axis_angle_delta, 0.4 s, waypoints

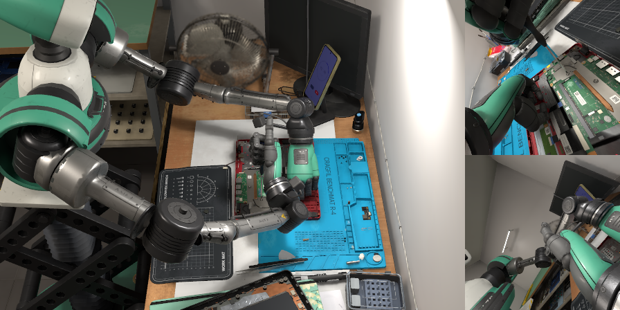R 427 -14 221, -82 44 36, 52 84 14, 0, tips 54 100 77, 23 46 56, 5 45 53, -12 42 46, -29 41 44. L 555 -10 10, 0 1 -100, 6 100 1, 1, tips 18 -35 106, 18 -59 108, 7 -43 74, -10 -40 65, -21 -39 59. Base. Camera 439 -1183 1246, -2 73 -68, 100 -3 -6

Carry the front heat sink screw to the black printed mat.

right position: -0.1 -1.0 -0.2; rotation: 0.00 0.04 1.00 16.0; thumb: 0.1 0.0 0.0; index: -0.1 0.2 -0.1; middle: 0.0 0.2 -0.1; ring: 0.0 0.2 -0.1; little: -0.1 0.1 0.0
left position: 0.0 0.1 -0.6; rotation: 0.86 0.47 0.21 0.5; gripper: 0.3; index: -0.1 -0.4 0.4; middle: 0.0 0.0 0.1; ring: 0.0 0.0 0.0; little: 0.1 0.1 -0.1
base: 0.0 0.0 0.0
